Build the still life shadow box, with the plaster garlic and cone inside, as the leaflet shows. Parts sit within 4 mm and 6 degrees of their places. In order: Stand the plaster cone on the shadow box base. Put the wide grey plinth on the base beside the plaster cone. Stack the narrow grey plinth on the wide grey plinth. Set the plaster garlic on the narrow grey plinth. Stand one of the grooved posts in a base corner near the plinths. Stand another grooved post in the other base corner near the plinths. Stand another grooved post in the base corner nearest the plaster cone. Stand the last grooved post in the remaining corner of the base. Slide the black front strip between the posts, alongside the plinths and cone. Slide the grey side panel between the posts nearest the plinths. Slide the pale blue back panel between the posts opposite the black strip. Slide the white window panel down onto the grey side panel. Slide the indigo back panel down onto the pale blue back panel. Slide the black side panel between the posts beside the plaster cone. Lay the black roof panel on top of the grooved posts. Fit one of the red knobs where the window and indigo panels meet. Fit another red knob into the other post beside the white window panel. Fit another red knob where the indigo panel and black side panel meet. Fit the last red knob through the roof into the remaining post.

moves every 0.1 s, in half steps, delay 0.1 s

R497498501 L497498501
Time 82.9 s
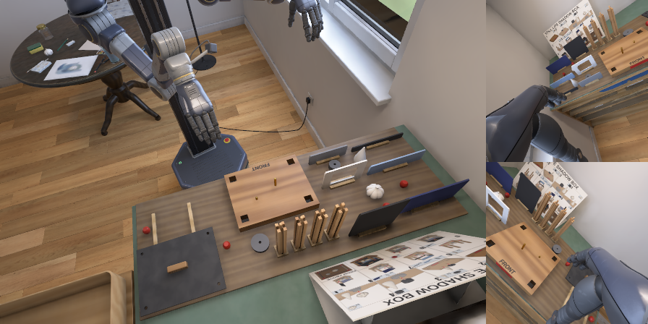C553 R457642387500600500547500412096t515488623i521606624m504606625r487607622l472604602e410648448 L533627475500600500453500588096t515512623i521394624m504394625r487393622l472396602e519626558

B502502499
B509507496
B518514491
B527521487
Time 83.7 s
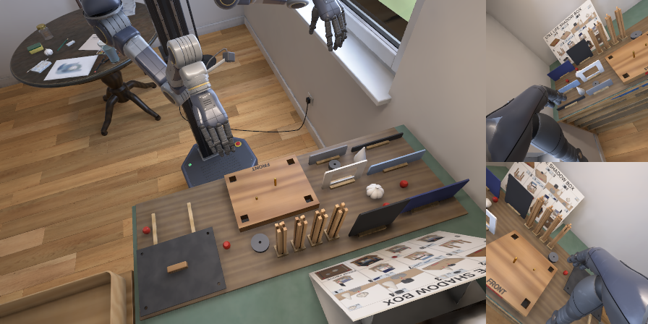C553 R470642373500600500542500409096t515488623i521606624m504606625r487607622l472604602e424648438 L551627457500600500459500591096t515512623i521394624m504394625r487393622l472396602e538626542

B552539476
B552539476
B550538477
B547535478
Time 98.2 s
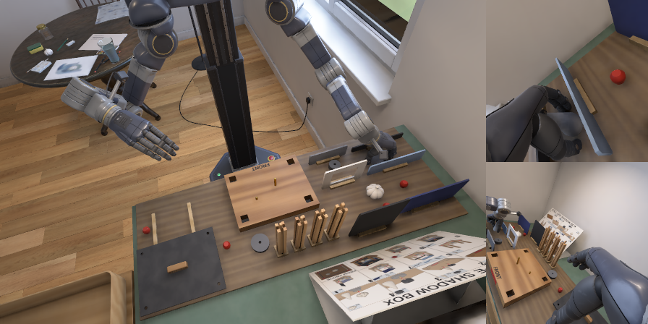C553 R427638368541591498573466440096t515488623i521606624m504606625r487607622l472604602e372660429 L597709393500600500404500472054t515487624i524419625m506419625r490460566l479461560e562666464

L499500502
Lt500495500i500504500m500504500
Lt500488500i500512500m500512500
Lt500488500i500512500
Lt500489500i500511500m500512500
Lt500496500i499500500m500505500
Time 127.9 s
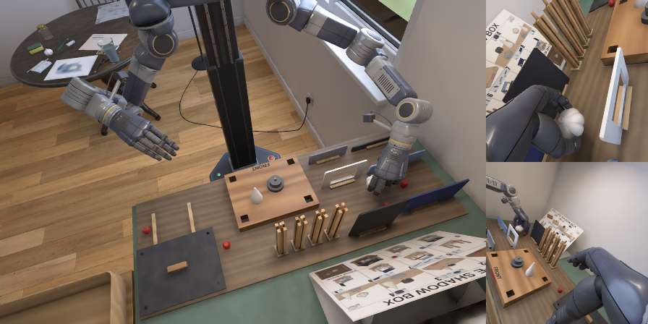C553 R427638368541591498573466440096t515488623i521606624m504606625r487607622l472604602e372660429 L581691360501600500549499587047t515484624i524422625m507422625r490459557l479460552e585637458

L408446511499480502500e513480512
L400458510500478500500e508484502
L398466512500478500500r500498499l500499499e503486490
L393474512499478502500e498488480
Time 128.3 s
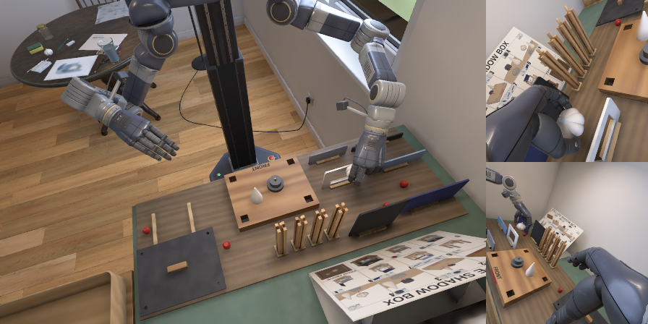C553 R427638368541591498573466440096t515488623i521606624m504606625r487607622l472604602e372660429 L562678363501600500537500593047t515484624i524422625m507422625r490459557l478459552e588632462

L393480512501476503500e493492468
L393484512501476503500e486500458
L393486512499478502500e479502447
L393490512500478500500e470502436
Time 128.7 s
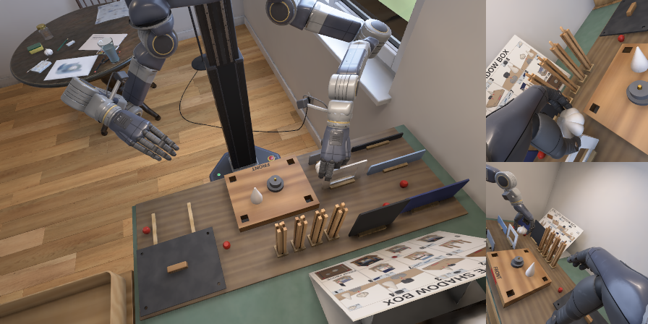C553 R427639368541591498573466440096t515488623i521606624m504606625r487607622l472604602e372660429 L539674365500600500520500598047t515484624i524422625m507422625r490457556l478458551e587631456

L393498512500476500500e460508428
L393508512500478500500e450514427
L406528512500484500500e448522439
L423548511500490500500e451528455
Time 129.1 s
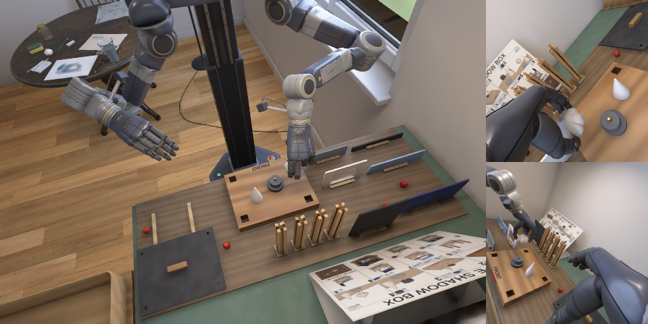C553 R427638368541591498573466440096t515488623i521606624m504606625r487607622l472604602e372660429 L515674367500600500504500600047t515484624i524422625m507422625r490457556l478458551e579633441

L453554508e469530480
L482548505e484524499
L497528503499500502500e494514505
L501508504
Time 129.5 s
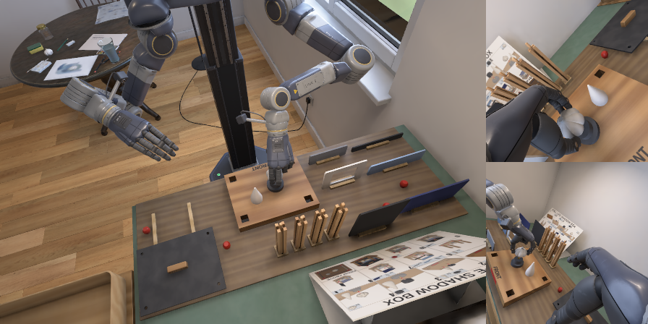C553 R427638368541591498573466440096t515488623i521606624m504606625r487607622l472604602e372660429 L504684368501600500499500600047t515484624i524422625m507422625r490457556l478458551e571638436

hold
L501498503t503479496
hold
hold
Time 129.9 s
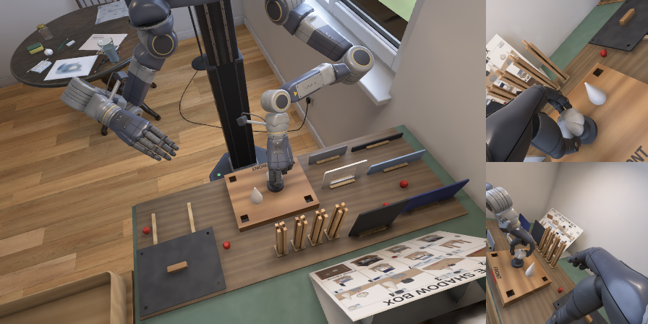C553 R427638368541591498573466440096t515488623i521606624m504606625r487607622l472604602e372660429 L504686369500600500499500600047t515484624i524422625m507422625r490457556l478458551e571639436

hold
L504498501
hold
L501498503
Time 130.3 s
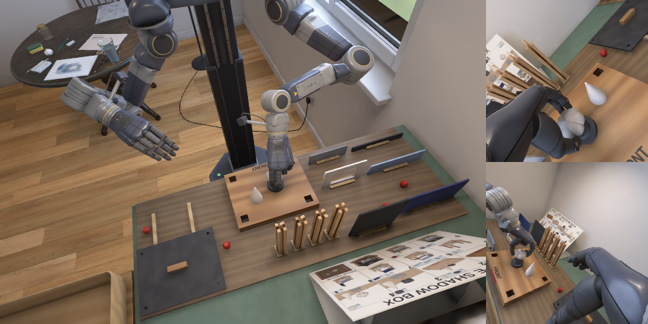C553 R427638368541591498573466440096t515488623i521606624m504606625r487607622l472604602e372660429 L504686368500600500499500600047t516484624i524422625m507423625r490457556l478458551e571639436

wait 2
L501502503
L503504505501500503500
L503506505
L501508504
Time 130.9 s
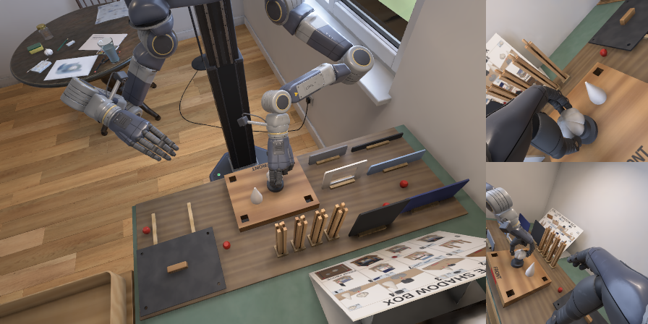C553 R427639368541591498573466440096t515488623i521606624m504606625r487607622l472604602e372660429 L504686369499600501499499600047t516484624i524422625m507423625r490457556l478458551e572639437

L501510503
L501510503
L501508503
L499508502
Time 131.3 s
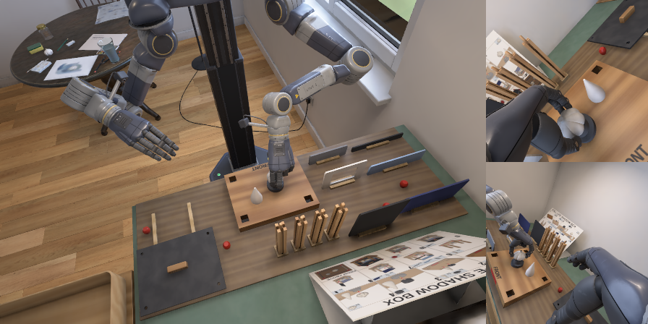C553 R427638368541591498573466440096t515488623i521606624m504606625r487607622l472604602e372660429 L504689369499600501499499600047t516484624i524422625m507423625r490457556l478458551e572641438

L499506502
hold
L501502503
hold
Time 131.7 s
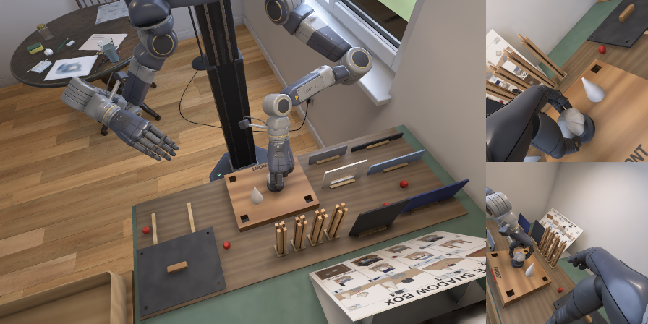C553 R427638368541591498573466440096t515488623i521606624m504606625r487607622l472604602e372660429 L504690369499600500499500600047t516484624i524422625m507423625r490457556l478458551e571641438

hold
L501500503t500489498i499506499m500505499
Lt500501500i500501500m500501500
Lt500502500i500498500m500499500
L501494503t500502500i500497500m500497500
L501470504t500503500i500496500m500496500
L501442503499498502500t500507500i500493500m500492500r500501502l500501501e508472488
L503420497500496500500t499508500i500492500m500492500r500503503l501503503e505458477
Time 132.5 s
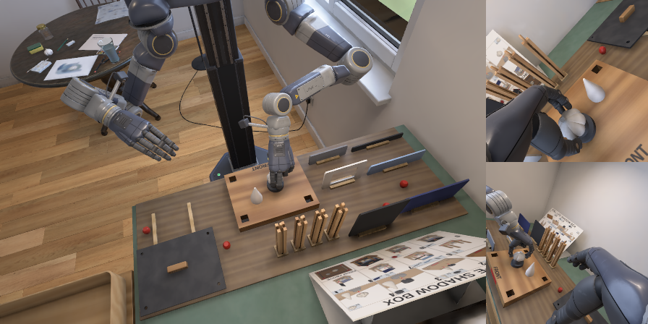C553 R427639368541591498573466440096t515488623i521606624m504606625r487607622l472604602e372660429 L504687369499600501499499600053t516487624i524419625m507420625r490457556l478458551e572641438

L507410490500494500500r500502506l501502505e501452471
L517410472500492500500i499497500r500501504
L530418451501488498500r500500503l500500502
L540432435501488498500r500500502l500500503
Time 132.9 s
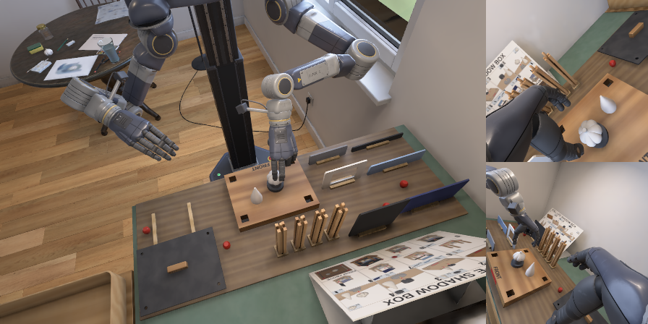C553 R427639368541591498573466440096t515488623i521606624m504606625r487607622l472604602e372660429 L506669365499600500495500600068t515495624i524412625m507412625r490459561l479461555e572631432

L544444426500488500500r500500502e488460473
L548454421498488499500r500500502l500500503e487462475
L549460419498488499500r500500502e481466473
L551464418498488499500r500500502e476468471
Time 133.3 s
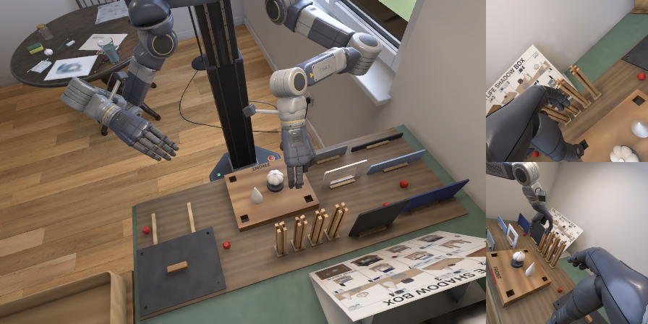C553 R427639368541591498573466440096t515488623i521606624m504606625r487607622l472604602e372660429 L515656349499600501485499599069t515495624i523411625m507412625r490459563l478461558e570622426

L551468418498488499500r500500502l501500501e470472469
L551480420498488499500e463474465
L545492424498488499500e460482468
L533514448497490497500e471496480
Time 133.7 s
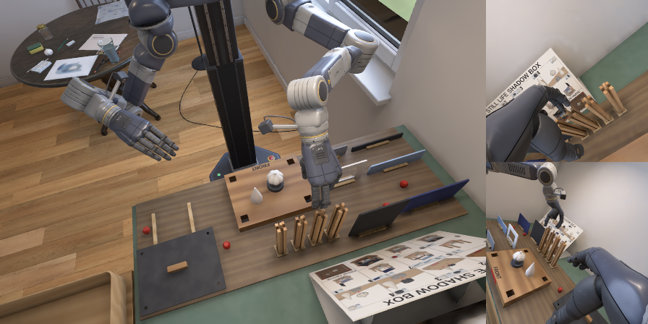C553 R427639368541591498573466440096t515488623i521606624m504606625r487607622l472604602e372660429 L526650330499600501476499597069t515495624i523411625m507412625r490459566l479461559e564615420

L519530474497494497500
L509524492
L504508499
hold
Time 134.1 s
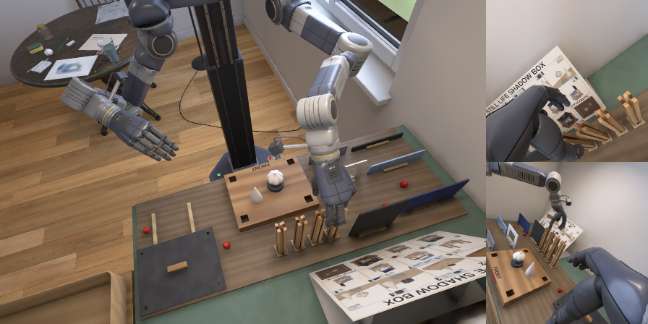C553 R427639368541591498573466440096t515488623i521606624m504606625r487607622l472604602e372660429 L531654322500600500472500596069t515495624i523411625m507412625r490459566l479461560e559616417

L501500504
L501504504t500496500i500504500m500504500
L501526504t500488500i500512500m500512500
L501550503m500512500
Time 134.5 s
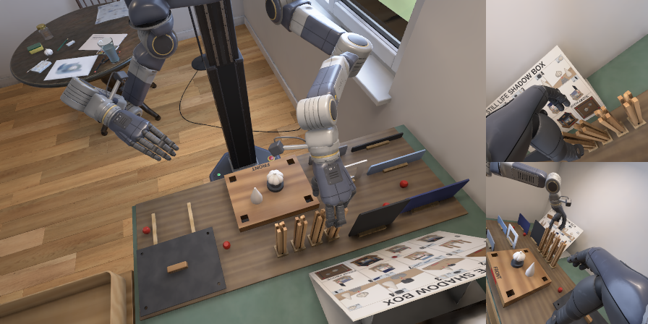C553 R427638368541591498573466440096t515488623i521606624m504606625r487607622l472604602e372660429 L531654322501600500472500596068t515495624i523412625m507413625r490459566l479461560e559616417

L503558503499502502500t500489500i500511500m500511500
L503548505t500497500i500505500m500505500
L503526505t500498500i500504500
L501508504t500501500i500501500
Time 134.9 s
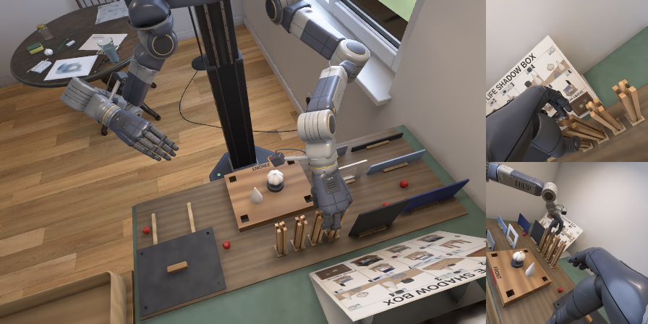C553 R427639368541591498573466440096t515488623i521606624m504606625r487607622l472604602e372660429 L531666322500600500472500596042t515482625i523425625m507426625r490459566l479461560e560622419

Lt500495499i500503499m500503499
Lt500497500i501500500m499500500
Lt500494499i500503499m500503499
Lt500495500i500506500m500506500
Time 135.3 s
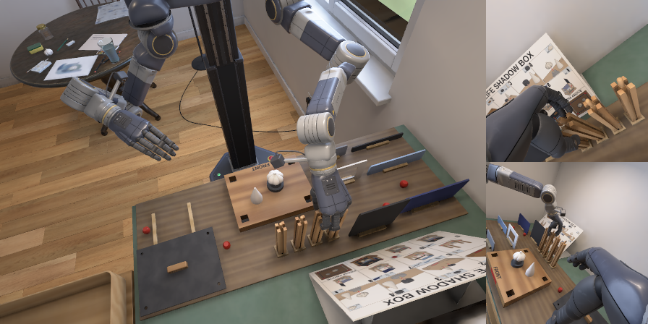C553 R427638368541591498573466440096t515488623i521606624m504606625r487607622l472604602e372660429 L531667322500600500472500596037t515480624i524428625m506428625r490459566l479461560e560623419

Lt500489500i500511500m500511500
Lt500490501i500510501m500510501
Lt500490500i500509500
Lt500497499i499502499m500502499
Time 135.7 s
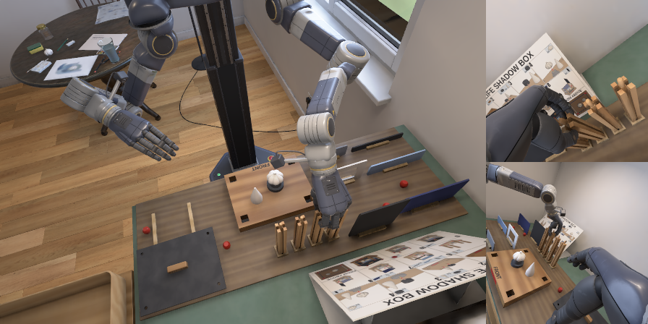C553 R427639368541591498573466440096t515488623i521606624m504606625r487607622l472604602e372660429 L531667322500600500472500596021t515472625i524436626m506436625r490459566l479461560e560623419

Lt501484494i498506497m499507496r500500498l500500498
Lt503473489i498511495m499512494r500500497
L501498503t503470488i498514495m499513494l501500497
L501494503t503471488i498516495m500515494r500500497
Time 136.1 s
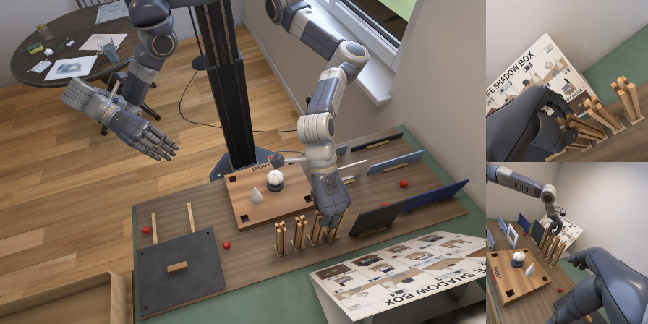C553 R427639368541591498573466440096t515488623i521606624m504606625r487607622l472604602e372660429 L531667322500600500472500596019t515470624i523437625m506437625r490459564l479461558e560623419

L501486504r500500497l501499497
L500464506e503476497
L498444514499500497500m499515493r500500497l500500498
L490440545496500492500t503471488l500500498
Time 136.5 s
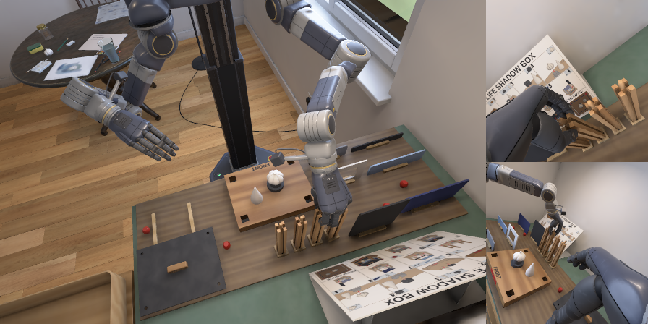C553 R427638368541591498573466440096t515488623i521606624m504606625r487607622l472604602e372660429 L531663323500600500472500596018t515470624i524438625m507437625r490459561l479460555e560621419

L482448578493502487500r500499497l500500498
L479466598494500486500e544496533
L476482608493500487500m498515493l500499498e538498531
L476492608493500487500r499499498e533500529
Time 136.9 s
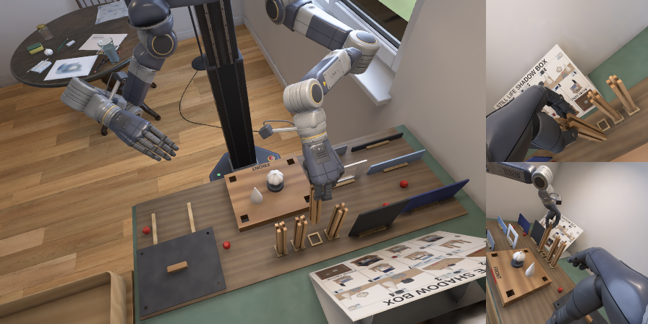C553 R427639368541591498573466440096t515488623i521606624m504606625r487607622l472604602e372660430 L528653337508600495473507596018t515470624i524437625m507437625r490459558l479460553e568618424

L479498600495500488500e526504525
L485516569497500491500e510512514
L492530537e502514507
L497522516r500499499l500499499e503510505
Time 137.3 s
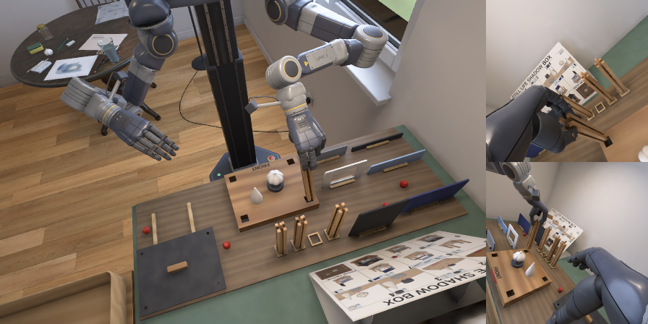C553 R427638368541591498573466440096t515488623i521606624m504606625r487607622l472604602e372660429 L524653356516598490474514596018t515470624i524437625m506437625r490458556l479459551e574619429

hold
hold
hold
hold
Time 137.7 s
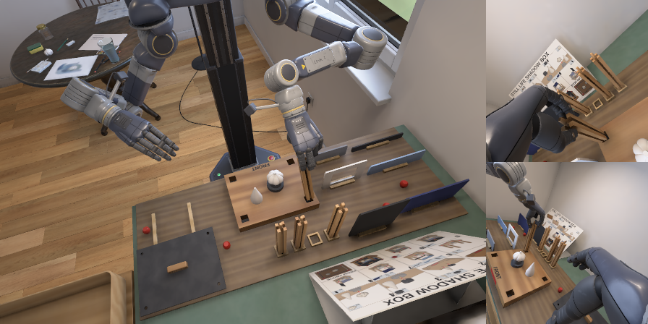C553 R427639368541591498573466440096t515488623i521606624m504606625r487607622l472604602e372660429 L523656358517598490474514596018t515470624i524437625m506437625r490457555l478458550e574620430

L499500502
L499502502498500499500
L501504504496500499500
L501506504496500499500
L499508504
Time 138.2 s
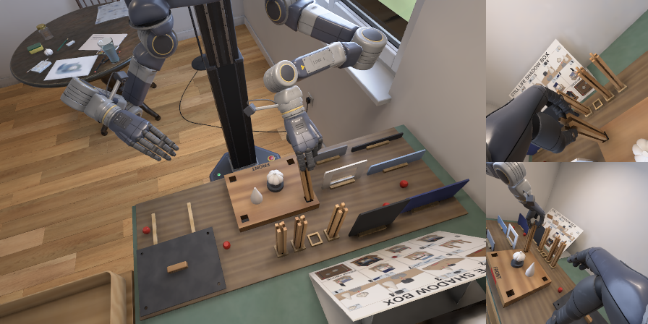C553 R427639368541591498573466440096t515488623i521606624m504606625r487607622l472604602e372660429 L523657358517598489474515595018t515470624i524437625m506437625r490457555l478458550e574621430

L499506504498500499500
L496502505
L494500506
L491500508
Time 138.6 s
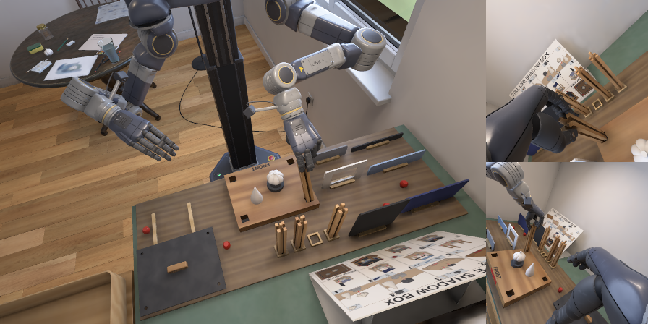C553 R427638368541591498573466440096t515488623i521606624m504606625r487607622l472604602e372660429 L522658358518598488474516595018t515470624i524437625m506437625r490457555l478458550e574622430

L493500508
L494500506
L501500503501500503500
L512502495504500508500
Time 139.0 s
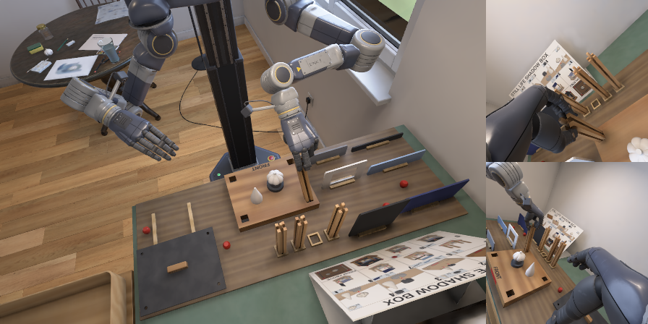C553 R427638368541591498573466440096t515488623i521606624m504606625r487607622l472604602e372660429 L521658359518598488474516595018t515470624i524437625m506437625r490457555l478458550e573622430

L525502489508500513500
L535500484509500518500t502472489
L537500482509500519500
L534502486509500518500
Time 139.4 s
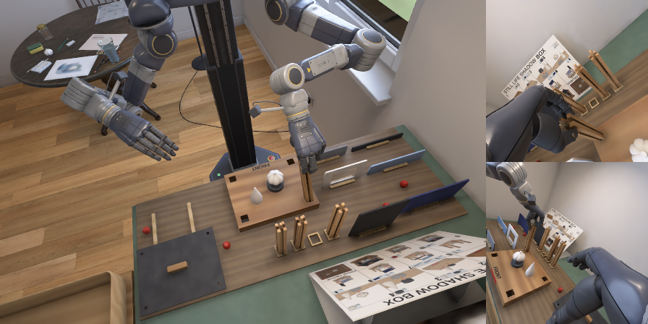C553 R427639368541591498573466440096t515488623i521606624m504606625r487607622l472604602e372660429 L525659356509599493473509596018t515470624i524437625m506437625r490457555l478458550e576624433

L524500491507500511500
hold
L502498501
hold
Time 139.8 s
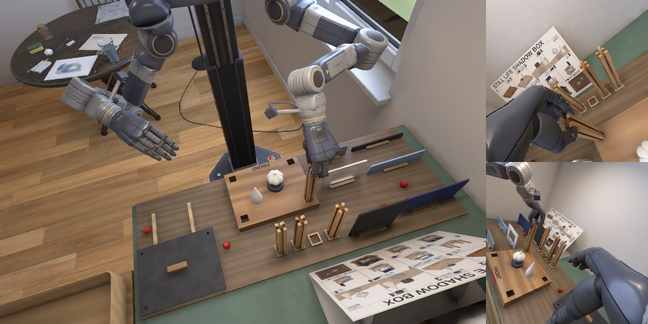C553 R427638368541591498573466440096t515488623i521606624m504606625r487607622l472604602e372660429 L530659354501600498473502596018t515470624i524437625m506437625r490457555l478458550e577625435

hold
L501512503e501502503
L501524503e501508504
L501528503e502512507
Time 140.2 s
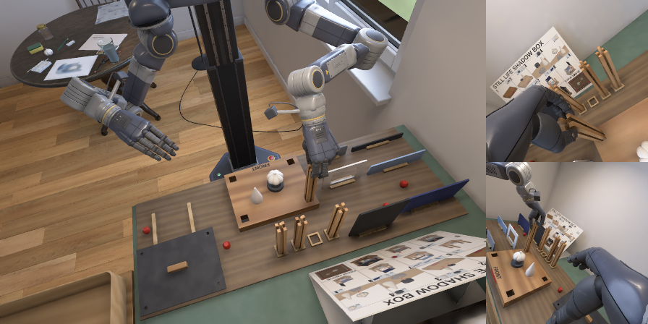C553 R427638368541591498573466440096t515488623i521606624m504606625r487607622l472604602e372660429 L530661354501600498473502596018t515470624i524437625m506437625r490457555l478458550e577625436

L501526503
L501514503
hold
hold
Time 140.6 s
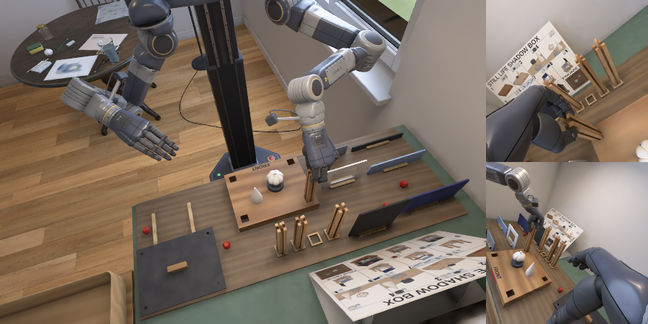C553 R427638368541591498573466440096t515488623i521606624m504606625r487607622l472604602e372660429 L530666354501600498473502596018t515470624i524437625m506437625r490457555l478458550e577627437

Lt501485496i499508498m500508497
L501498503t500499500i500501500m500501500
Lt500501500i500498500m500499500
L501494503t500502500i500497500m500497500
L499472502t500503500i500496500m500496500
L499446502t500507500i500492500m500492500r500501502l500501501
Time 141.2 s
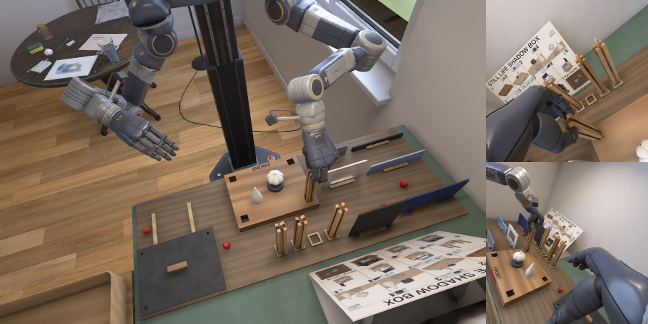C553 R427639368541591498573466440096t515488623i521606624m504606625r487607622l472604602e372660429 L530665354501600498473502596022t515472624i524435626m506435626r490457555l478458550e577627437

L502426501t500508500i500492500m500492500r500502506l501502505e502458486
L504418495t500505500r500501505l500502504
L515426471m500498500r500501503l501502504
L528446446502500501500r500501505l500501504
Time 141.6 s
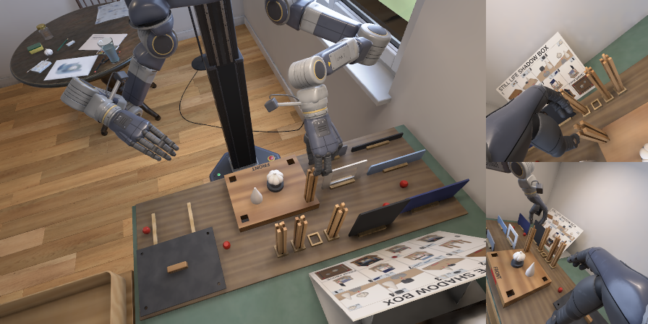C553 R427638368541591498573466440096t515488623i521606624m504606625r487607622l472604602e372660429 L530651353501600498473502596038t515480624i524427626m506427626r490459560l478460554e578619434

L538482428
L542514421r500500504l500499503e475496473
L543530423500500500500r500500502l501500502e474500475
L539534430500500500500e471502474
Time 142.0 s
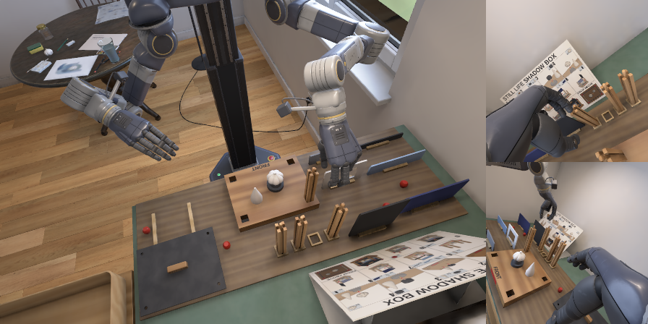C553 R427639368541591498573466440096t515488623i521606624m504606625r487607622l472604602e372660429 L538646338501600500473501596038t515480624i524426626m506427626r490460565l478461558e573615428

L528534450r500500501
L517532472
L508520488498500499500
hold
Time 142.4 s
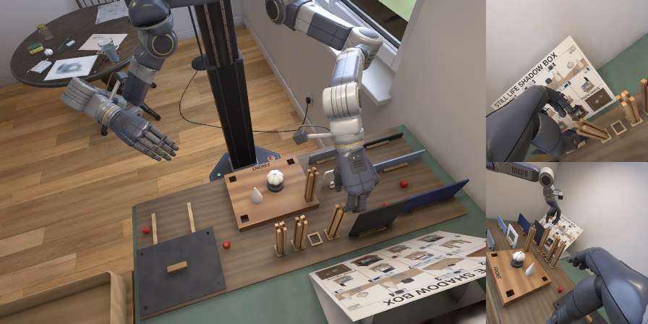C553 R427639368541591498573466440096t515488623i521606624m504606625r487607622l472604602e372660430 L544653326500600500473500596038t515480624i524426626m506427626r490460566l479461559e568616423

hold
hold
hold
L501528503
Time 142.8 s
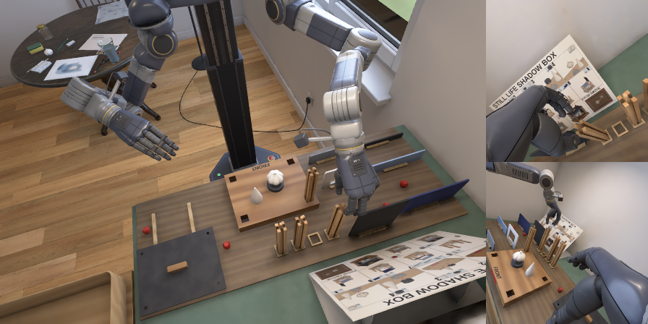C553 R427638368541591498573466440096t515488623i521606624m504606625r487607622l472604602e372660430 L544654326500600500473500596038t515480624i524426626m506427626r490460566l479461559e568617423

L501554503
L503558505
L503548505499500502500
L501528504
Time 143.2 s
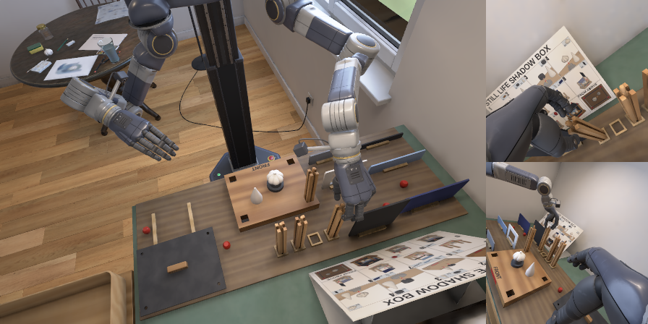C553 R427639368541591498573466440096t515488623i521606624m504606625r487607622l472604602e372660430 L544663326500600500473500596038t515480624i524426626m506427626r490460566l479461559e567622424

hold
hold
hold
hold
hold
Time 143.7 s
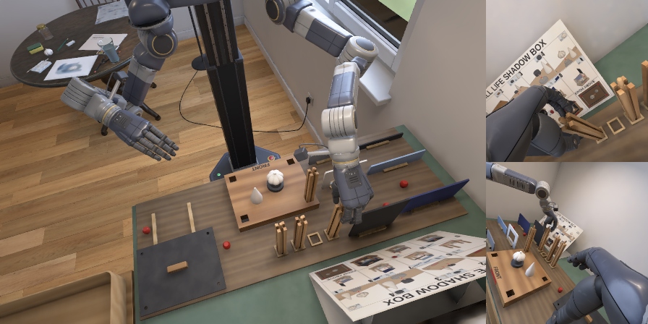C553 R427638368541591498573466440096t515488623i521606624m504606625r487607622l472604602e372660430 L544667326500600500473500596038t515480624i524426626m506427626r490460566l479461559e567624425

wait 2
Lt500491500i500510500m500509500
Lt500488500i500513500m500512500
Lt500488500i500514500m500513500
Li500507500m500506500
Lt501494498i499504498m500503498
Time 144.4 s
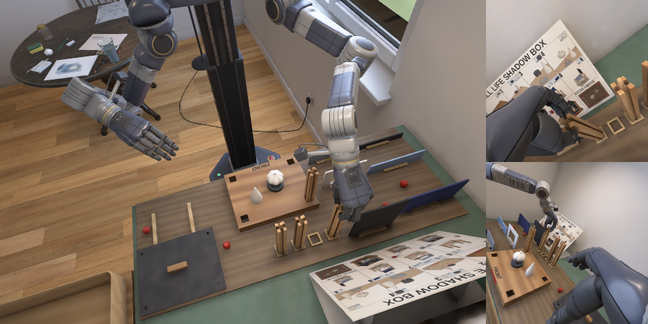C553 R427638368541591498573466440096t515488623i521606624m504606625r487607622l472604602e372660430 L544667326500600500473500596021t515472625i524437626m506436626r490460566l479461559e567624425

Lt502481493i498508496m500507495r500500497l500499498
Lt504470488i498513494m499512493l500500497
Lt504469487i498515494m499514493r500500497l501500497
L499496502i498516494m499515494r500500497l501499497
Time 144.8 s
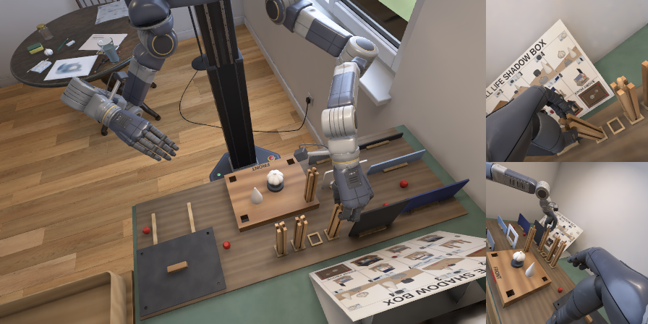C553 R427639368541591498573466440096t515488623i521606624m504606625r487607622l472604602e372660430 L544667326500600500473500596018t515470624i524437625m506437625r490460564l479461558e567624425

L499492502r500500497l501499498
L501474504r500500497l500500498e503482497
L501452504r500500497l500500498e502470492
L501426504502500501500e497464489
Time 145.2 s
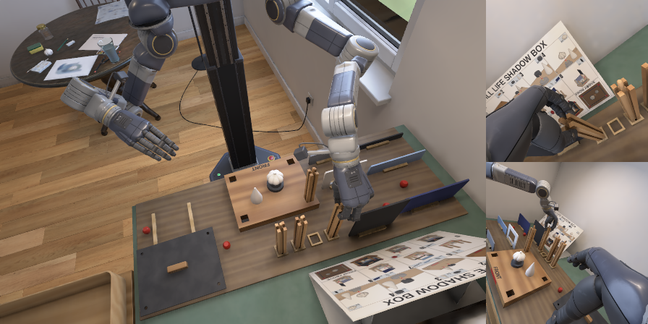C553 R427639368541591498573466440096t515488623i521606624m504606625r487607622l472604602e372660430 L544665326500600500473500596018t515470624i525438625m506437625r490460561l479460555e568622425

L498406506501500503500r500499497l500499498e496454486
L499394510501500504500e499446489
L498390514503500505500e497442491
L496390520503500505500r500499499l500499499e494446492
